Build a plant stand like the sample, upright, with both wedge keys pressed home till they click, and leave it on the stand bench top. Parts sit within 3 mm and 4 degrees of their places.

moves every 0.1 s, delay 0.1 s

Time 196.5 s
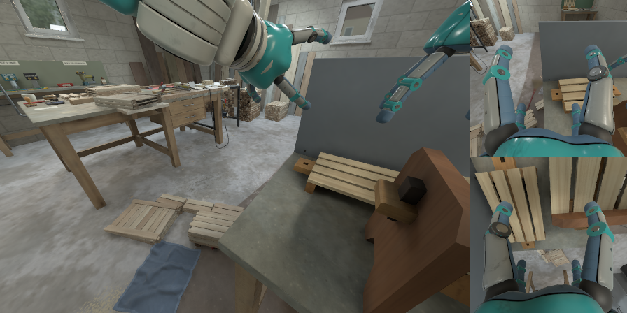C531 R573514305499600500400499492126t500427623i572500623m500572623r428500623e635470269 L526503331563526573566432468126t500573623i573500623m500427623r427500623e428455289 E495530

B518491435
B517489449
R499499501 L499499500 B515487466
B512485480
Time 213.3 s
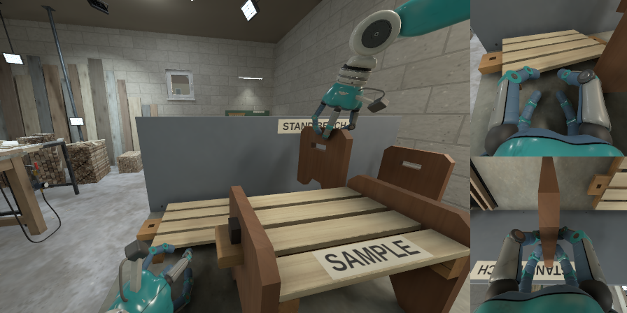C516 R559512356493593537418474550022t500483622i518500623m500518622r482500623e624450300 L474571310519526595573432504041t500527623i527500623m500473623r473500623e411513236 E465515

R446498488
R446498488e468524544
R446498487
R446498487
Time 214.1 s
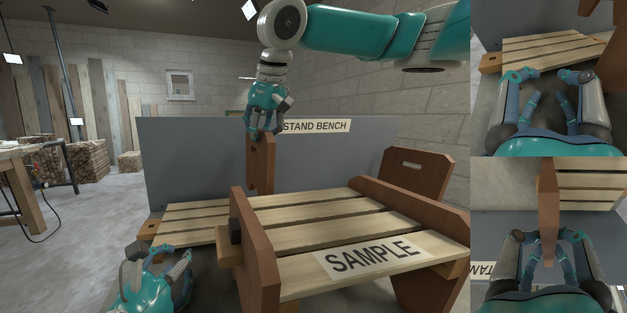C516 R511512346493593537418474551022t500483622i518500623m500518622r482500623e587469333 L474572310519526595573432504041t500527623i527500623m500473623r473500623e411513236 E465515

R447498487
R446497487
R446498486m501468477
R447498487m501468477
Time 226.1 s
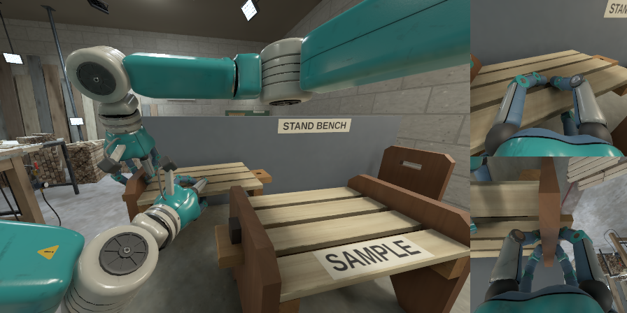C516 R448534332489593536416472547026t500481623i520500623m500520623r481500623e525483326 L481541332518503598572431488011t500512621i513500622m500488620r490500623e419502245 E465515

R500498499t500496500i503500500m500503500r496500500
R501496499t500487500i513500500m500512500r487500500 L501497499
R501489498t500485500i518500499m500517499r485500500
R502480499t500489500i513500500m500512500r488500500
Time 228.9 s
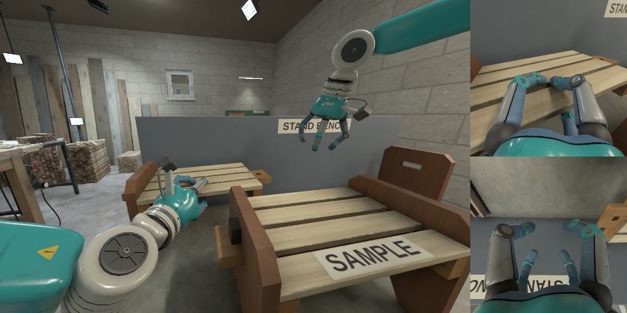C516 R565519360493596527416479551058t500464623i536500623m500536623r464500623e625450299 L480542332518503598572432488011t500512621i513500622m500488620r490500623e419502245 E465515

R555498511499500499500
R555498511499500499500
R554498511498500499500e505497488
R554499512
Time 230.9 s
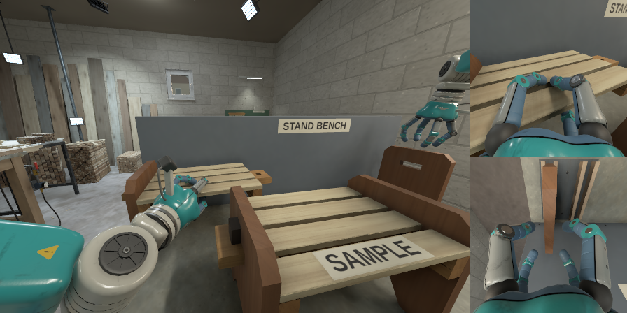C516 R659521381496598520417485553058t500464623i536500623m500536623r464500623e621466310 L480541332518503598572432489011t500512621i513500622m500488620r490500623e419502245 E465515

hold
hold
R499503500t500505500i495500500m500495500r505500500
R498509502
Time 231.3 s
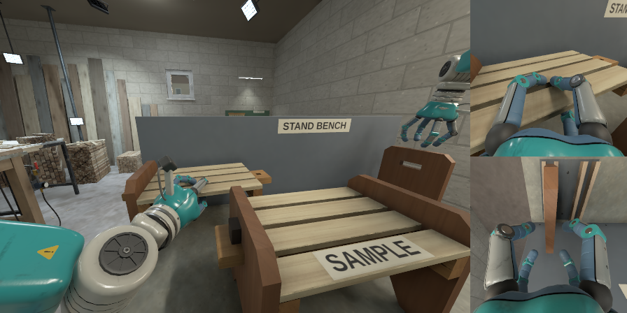C516 R659522382496598520417486553056t500465623i536500623m500535623r465500623e621466311 L480541332518503598572432489011t500512621i513500622m500488620r490500623e419502245 E465515

R497515503i495500500r505500500
R498517502500501500500t500505500i495500500m500495500r505500500
R499517500i495500500m500495500r505500500
R500515499t500504500i495500500r505500500
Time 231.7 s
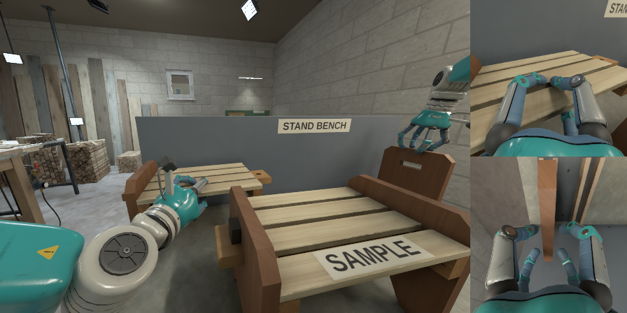C516 R658530383496598520417486554044t500472623i529500623m500529623r471500623e620469312 L480542332518503598572432488011t500512621i513500622m500488620r490500623e419502245 E465515

R501509499t500504500i495500500m500495500r505500500
Rt500504500i495500500m500495500r505500500
Rt500504500i495500500r505500500
Rt500504500i495500500m500495500r505500500
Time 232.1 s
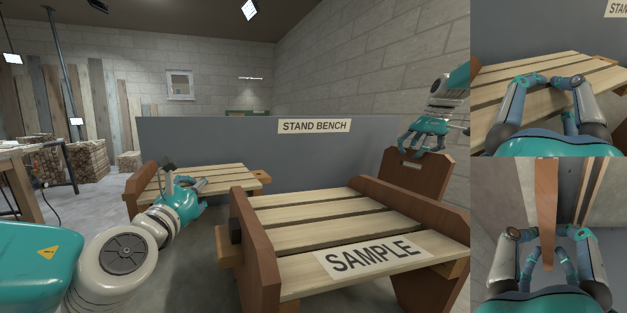C516 R658532383496598520417486554034t500476623i524500623m500524623r477500623e620471312 L480541332518503598572432488011t500512621i513500622m500488620r490500623e419502245 E465515

Rt500504500i495500500m500495500r505500500
Rt500504500i495500500m500495500r505500500
Ri495500500m500499500r501500500
Rt500508496i487500494m500487494r514500494
Rt500517490i474500484m500474485r526500484
R500499499t500524485i466500475m500466476r535500475
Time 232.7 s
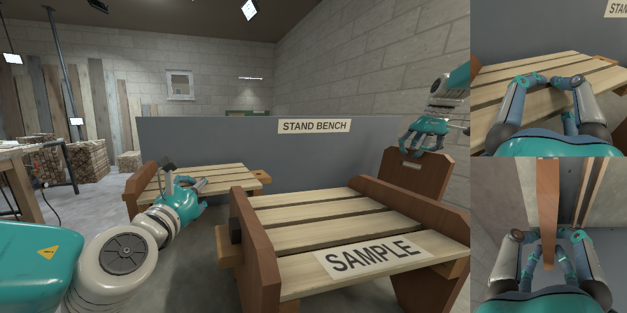C516 R658532383496598520417486554025t500481623i519500623m500519623r481500623e620471312 L480542332518503598572432488011t500512621i513500622m500488620r490500623e419502245 E465515

Rm500468477r533500476
Ri468500477
Rt500521487
R501497499
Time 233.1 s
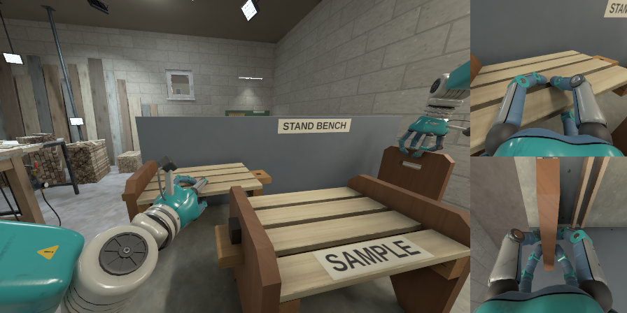C516 R658533383496598520417485554023t500482622i518500622m500518622r482500622e620470312 L480542332518503598572432488011t500512621i513500622m500488620r490500623e419502245 E465515

R501494499
R501488499
R500481498
R500474498
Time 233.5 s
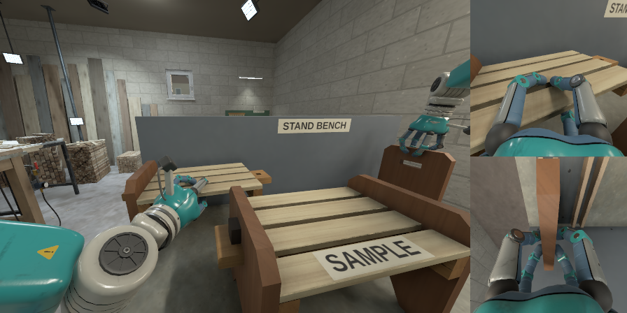C516 R658530383496598520417486554023t500482622i518500622m500518622r482500622e620469312 L480542332518503598572432489011t500512621i513500622m500488620r490500623e419502245 E465515

R498470498
R490473496
R479479494
R467488491
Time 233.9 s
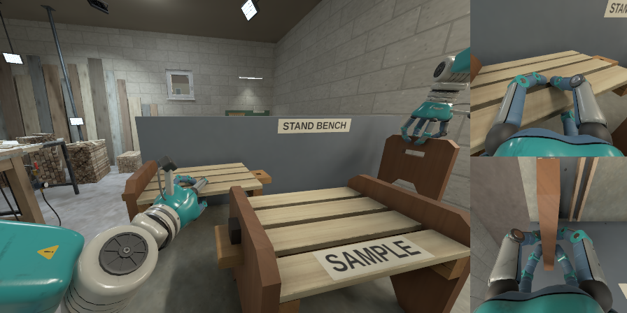C516 R655520382496598520417486554022t500482622i518500622m500518622r482500622e623460306 L480542332518503598572432489011t500512621i513500622m500488620r490500623e419502245 E465515

R457496489
R451501488500499501500
R448502488
R447502487
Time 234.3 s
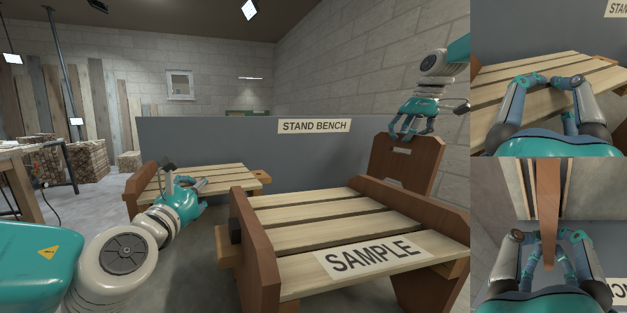C516 R636519378496598520417486554022t500482622i518500622m500518622r482500622e627451296 L480542333518503598572432488011t500512621i513500622m500488620r490500623e419502245 E465515

R447502487500499500500
R447502487
R447503487
R447503487
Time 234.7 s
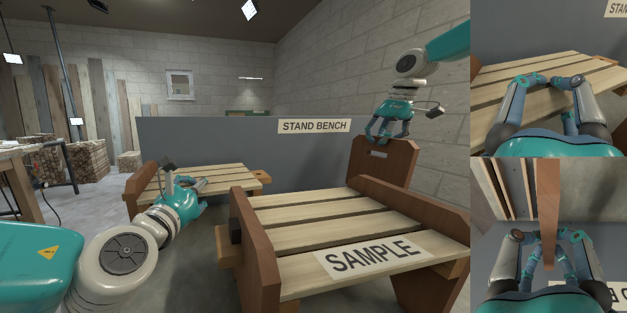C516 R612521373496598520416486553022t500482622i518500622m500518622r482500622e627448293 L480542332518503598572432488011t500512621i513500622m500488620r490500623e419502245 E465515

R447503488
R447504488
R447504487501499501500
R447503487
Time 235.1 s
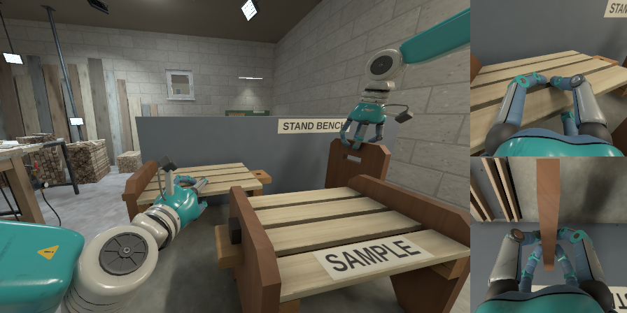C516 R589524368496598520416486553022t500482622i518500622m500518622r482500622e625450297 L480542332518503598572432488011t500512621i513500622m500488620r490500623e419502245 E465515

R446503487
R446503487
R447503488
R448503488
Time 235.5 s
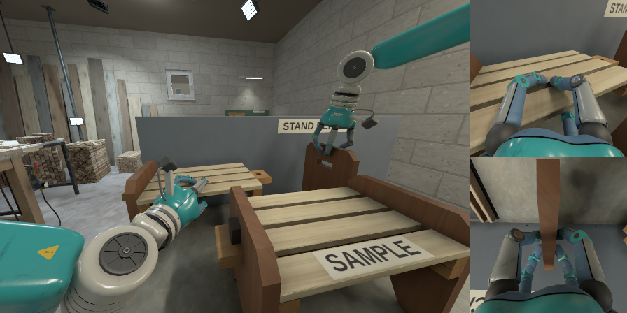C516 R565526363495598520416485552022t500482622i518500622m500518622r482500622e621457308 L480542332518503598572432489011t500512621i513500622m500488620r490500623e419502245 E465515

R449503488e477519530
R454504489e474516528
R458504490500499500500
R467505491
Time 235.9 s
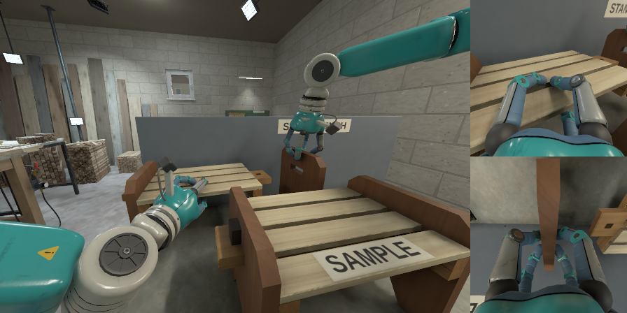C516 R544529358495598520416485552022t500482622i518500622m500518622r482500622e610465320 L480542332518503598572432489011t500512621i513500622m500488620r490500623e419503245 E465515

R475504493
R485501495
R492499497
hold
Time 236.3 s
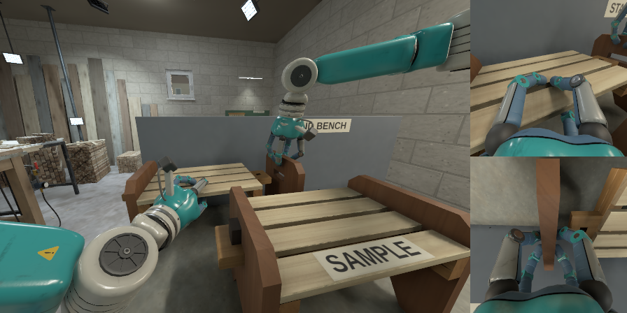C516 R534531356495598520416486552022t500482622i518500622m500518622r482500622e605469324 L480542332518503598572432489011t500512621i513500622m500488620r490500623e419503245 E465515

R500498498
hold
hold
R499497499
R497498499
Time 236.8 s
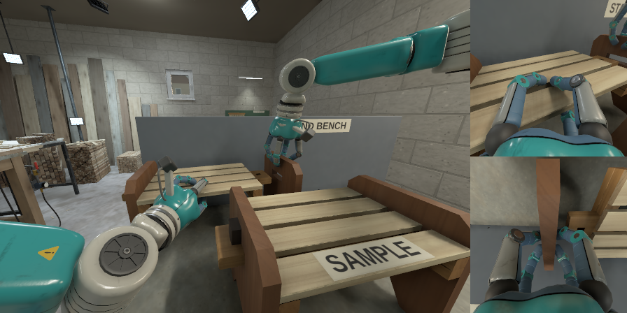C516 R533532356495598520416485552022t500482622i518500622m500518622r482500622e604469324 L480542332518503598572432489011t500512621i513500622m500488620r490500623e419503245 E465515

R494499500
R491499500
R490499500500501499500
R490499499
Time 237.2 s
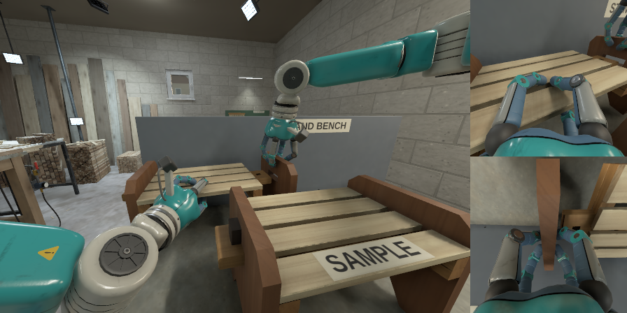C516 R529532357496598520416486552022t500482622i518500622m500518622r482500622e601471327 L480542332518503598572432489011t500512621i513500622m500488620r490500623e419503245 E465515

R490498498
R489498497t500520488i468501476m499468478r533501476
R487498496
R485497495
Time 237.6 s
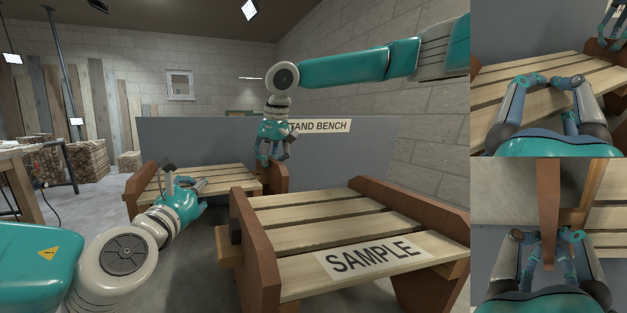C516 R524533356496598520416486552022t500482622i518500622m500518622r482500622e596473329 L480542332518503598572432489011t500512621i513500622m500488620r490500623e419503245 E465515

R483497494i468501476m499468478r533501476
R481498494i468501476m499468478r533501476
R483498495i468501476m499468478r533501476
R486497495i468501476m499468478r533501476
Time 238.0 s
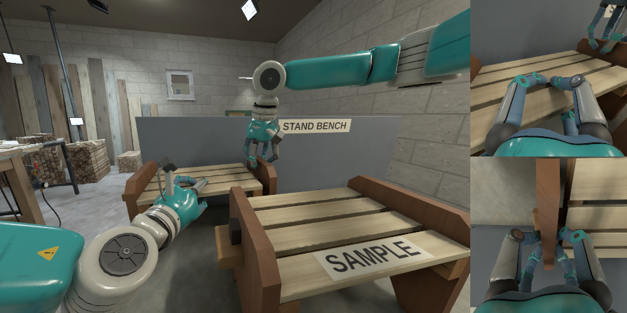C516 R516533354496598520416487552022t500482622i518500622m500518622r482500622e590475332 L480542332518503598572432488011t500512621i513500622m500488620r490500623e419503245 E465515

R491498496i468501476m499468478r533501476
R495499497i468501476m499468478r533501476
R499500498500500501500i468501476m499468478r533501476 L501498499
R500502499500500502500i468501477m499468478r533501476 L501499499
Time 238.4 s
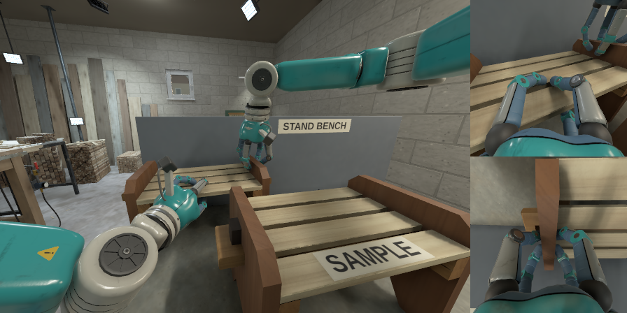C516 R513534354496598519416486552023t500482622i518500622m500518622r482500622e587476333 L480542332518503598572432489011t500512621i513500622m500488620r490500623e419503245 E465515

R501502499i468501477m499468478r533501476
R501501499500500501500i468501477m499468478r533501476
Ri468501477m499468478r533501476
Ri468501477m498468478r533501476
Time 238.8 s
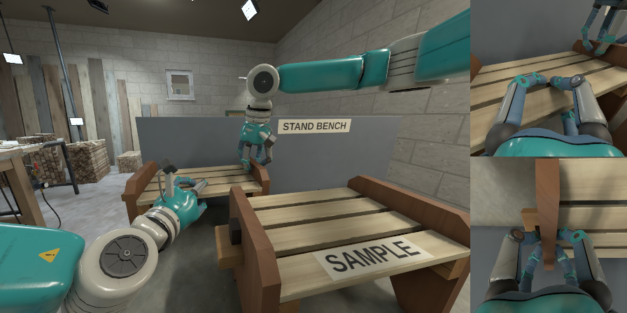C516 R513534354494598519416485552023t500482622i518500622m500518622r482500622e588477333 L480542333518503598573432489011t500512621i513500622m500488620r490500623e419503245 E465515

Ri468501476m498468477r533501476
Ri468501477m498468478r533501476
R500501499t499517490i474501484m498473483r528501483
Rt500510496i483501491m499480489r519501491
Rt500489505i515501506m499503503r486501505
Rt500461506i552500502m500533507r449500502
Rt500454503i570500491m500546504r431500491
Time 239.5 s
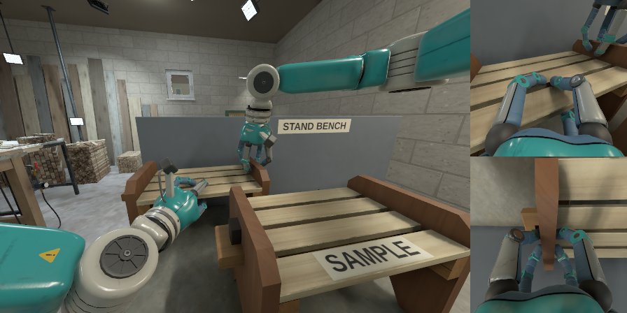C516 R513535354494598519416485552042t500469627i532500628m500525626r468500628e588477333 L481542332518503598573433488011t500512621i513500622m500488620r490500623e419503245 E465515

Rt500462498i562500482m500546498r439500483 L500497499
Rt500479495i543500481m500530494
Rt500488496i518500488r485500491
Ri508500494m500507497r493500495
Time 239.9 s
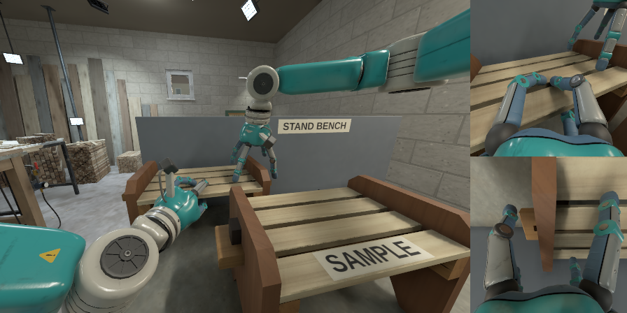C516 R513535354494598519416485552126t500429624i593500611m500570625r409500612e588477333 L481542332518503598573433488011t500512621i513500622m500488620r490500623e419503245 E465515

R501497498t500503499m500499498r495500496 L500498499500500500500t500482487m500527480
R501493499t500512499m500489499 Lt500490493i480500486m500518488r522500483
R501488499t500512500 L501497499t500505499i500500497m500499498r499500496
R502480499t500511500m500489500 Lt500517502i515500501m500484502r482500500
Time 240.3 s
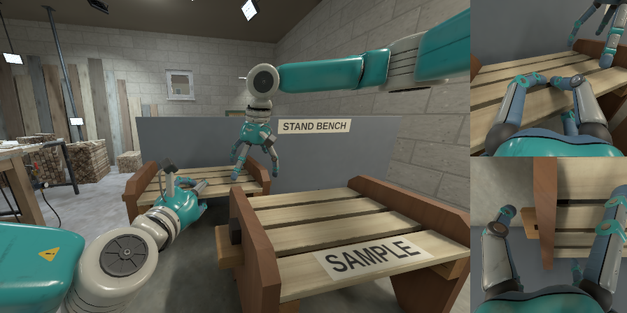C516 R513533354495598519416485552111t500438623i596500608m500562623r405500610e588476333 L480543332518504598573432489012t500513620i513500621m500487620r489500622e419503245 E465515

R503473499500499500500t500507500m500489500 Lt500519503i518500502m500481503r479500501
R511474500501496499500t500506500m500488500e511483495 Lt500515503i517500503m500481503r478500502
R521480501501492499500t500505500m500489500 Lt500505501i508500501m500485502r490500501
R533487503501488498500t500505500m500489500 L498500496m500487502r497500500
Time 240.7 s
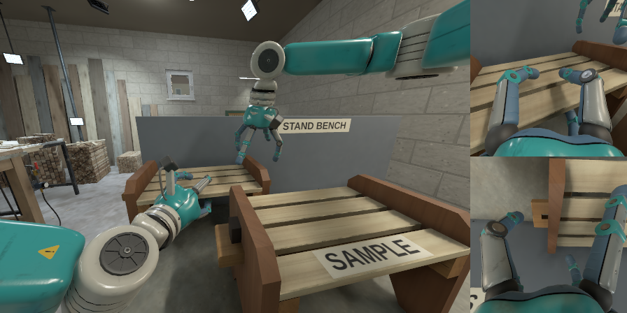C516 R518522354494598520413485547090t500446623i596500608m500550623r405500610e593469331 L481541332518503598573432488046t500531623i530500623m500472622r468500623e419502245 E465515

R541493504502486498500t500507500m500488500 L498499492m500489502r501500500
R545496503503484498500t500508500m500488500 L497500484
R545497503503484497500t500508500m500488500 L496500478m500502500
R545496503503484497500t500508500m500495500 L496500474m500507500
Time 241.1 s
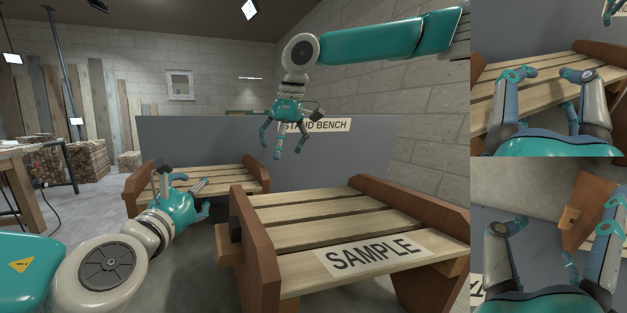C516 R537521356493597523404487525068t500455624i596500609m500537623r405500610e609463320 L479541326518503598573432488055t500531623i531500623m500462624r469500623e415502243 E465515

R545496504502484497500t500509500m500495500 L495499473
R546496504502483497500t500509500m500499500 L493499472
R546497503503483497500t500506499i499500501m500487497r500500499 L489499471500499500500
R545496503503484497500t500503500i500500499m500499500r499500499 L480499469500496500500
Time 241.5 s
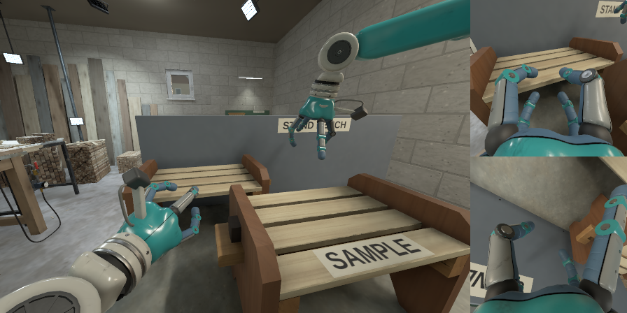C516 R557520358491596525400491500053t500465623i596500609m500531623r405500610e621455306 L476541314518503598573432489048t500531623i531500623m500469624r469500623e408502239 E465515

R545496504503484497500t500506499i499500500m500494499 L470499467501494500500e477498482
R545496504502483498500t500503500i501500499m500504501r497500497 L464499466501493500500
R546497504502483497500i503500497 L461499466500492500500
R545497503503484497500i503500497r497500497 L461499467500490500500
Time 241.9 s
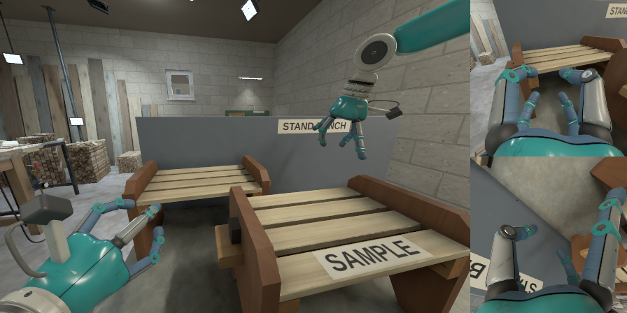C516 R576519360488596526403495475048t500469623i594500611m500530623r406500611e627447293 L460542300507503600574432497048t500531623i531500623m500469624r469500623e396502229 E465515

R543497503503484497500i503500497 L459498470500489500500
R538496503502486498500 L455499478500489500500e479496475
R529497502502489498500m500501500 L453499486500488500500e482493478
R517498502501493499500 L457498492500488500500e486494481
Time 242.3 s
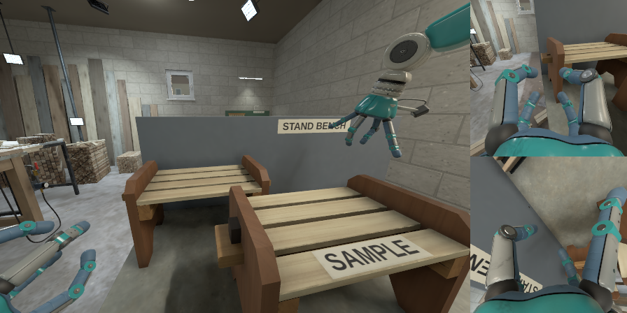C516 R593518362486595527410499456049t500469623i594500611m500531623r406500611e629444285 L440542290490503599573432509048t500531623i531500623m500469624r469500623e387501218 E465515

R507499500 L465499494500490500500e490496485
R502499500 L478499497501494500500
L490499499
L497499500500499500500
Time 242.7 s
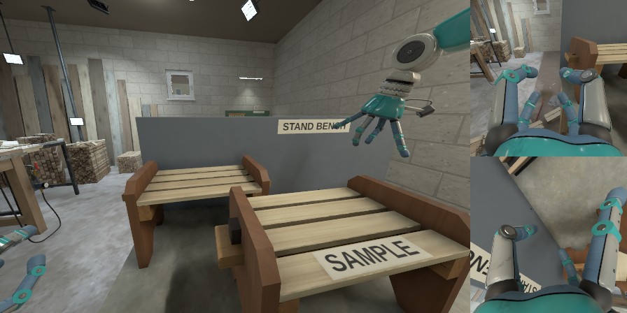C516 R594518362485595527411500454050t500469623i594500611m500532623r406500611e629444284 L430542288481502598572432516048t500531623i531500623m500469624r469500623e384500214 E465515

hold
hold
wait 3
R500499500
R499499500
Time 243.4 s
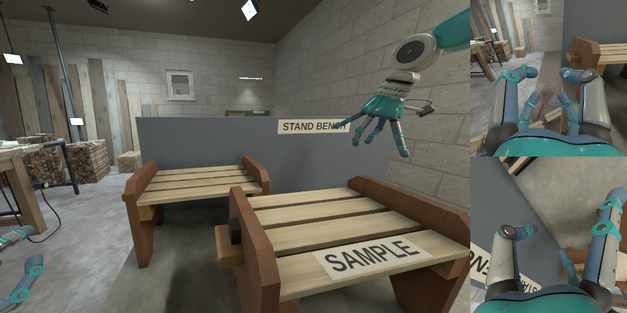C516 R594518362485595527411500454050t500469623i594500611m500532623r406500611e629444285 L429542288480503598572432516048t500531623i531500623m500469624r469500623e384500214 E465515

L500499500
hold
hold
B500500499
B497500490
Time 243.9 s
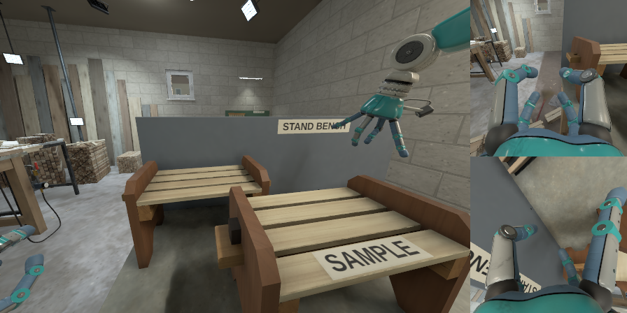C516 R594518362486595527411500454050t500469623i594500611m500532623r406500611e629444285 L429542289480503598572432516048t500531623i531500623m500469624r469500623e384500214 E465515

B492500474
R503498497501500500500 B487500456
R504498496 L503497498 B484499444
R502499498 B482498437
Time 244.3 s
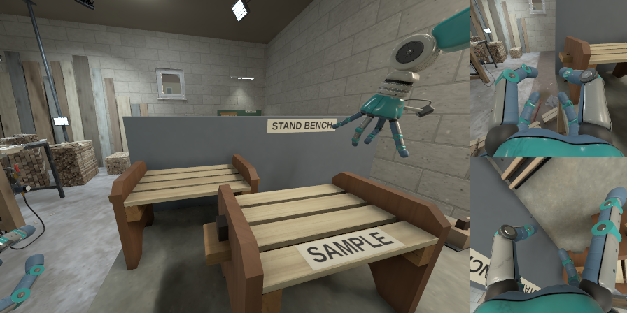C515 R594518362486595528411500454050t500469623i594500611m500532623r406500611e631444282 L429542289480503598572432516048t500531623i531500623m500469624r469500623e384500215 E465515

B482497433
R501499500 B484496435
B488494446
B493493462
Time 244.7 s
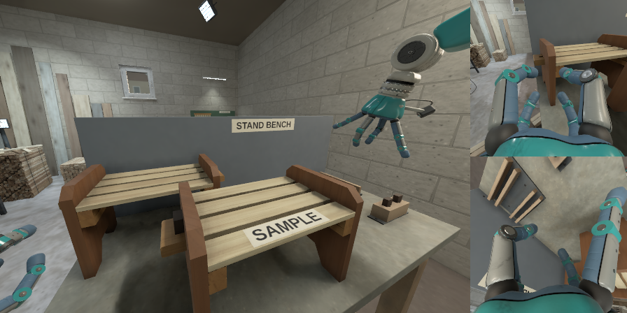C515 R595518362485595528411500454050t500469623i594500611m500532623r406500611e630444282 L430542289480502598572432516048t500531623i531500623m500469624r469500623e384500216 E465515

R498500502
hold
R498498500 L499499498
hold
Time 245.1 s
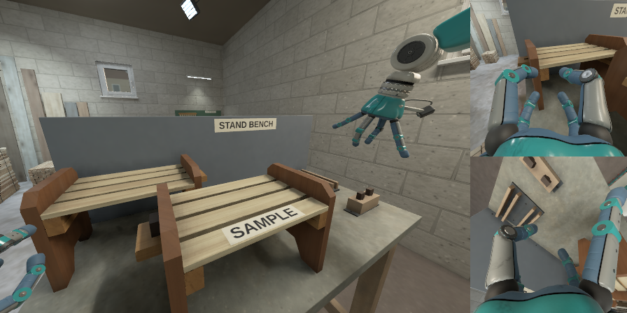C516 R594518362486595528411500454050t500469623i594500611m500532623r406500611e629444284 L430542289480503598572432516048t500531623i531500623m500469624r469500623e384500213 E465515

hold
hold
hold
hold
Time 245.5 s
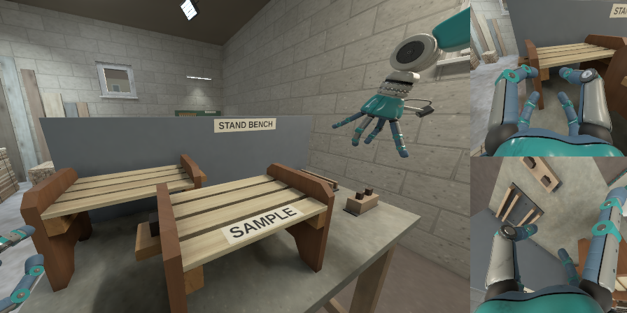C516 R594518362486595528411500454050t500469623i594500611m500532623r406500611e629444284 L429542288480503598572432516048t500531623i531500623m500469624r469500623e384500214 E465515

hold
R505505502 B500500500
R511512505
R520523509
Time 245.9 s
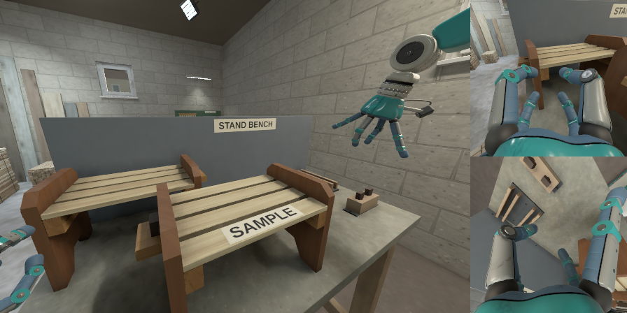C516 R596520363486595528411500454050t500469623i594500611m500532623r406500611e629444286 L429542288480503598572432516048t500531623i531500623m500469624r469500623e384500214 E465515

R529531512
R533535514
R534538515
R534539515
